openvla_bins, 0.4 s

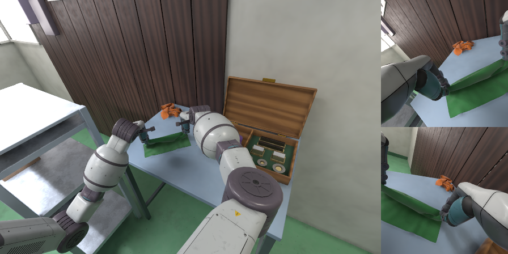R -30 20 1003, -8 69 72, -28 -71 64, 0, tips 20 51 152, 29 62 154, 4 59 154. L -242 68 960, 13 64 76, 29 71 -64, 0, tips 20 -46 154, 31 -61 154, 4 -58 153. Base. Camera 1554, -8 -79 -61

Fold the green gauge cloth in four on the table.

121 124 137 126 129 127 0 128 128 128 128 128 128 128 128 128 122 125 138 127 127 130 0 128 128 128 128 128 128 128 128 128 128 128 128
